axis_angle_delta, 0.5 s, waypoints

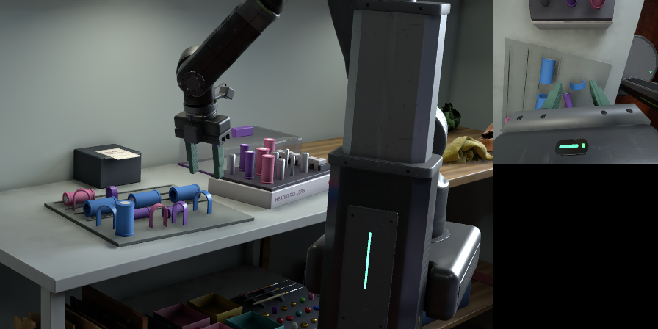R 102 434 98, 22 -3 -98, -15 -99 0, 52. Base. Camera -1404 -274 514, 90 37 -23, 39 -92 6

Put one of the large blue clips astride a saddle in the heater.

position: -1.2 -0.1 -1.9; rotation: 0.05 0.40 -0.91 1.7
base: 0.0 0.0 0.0
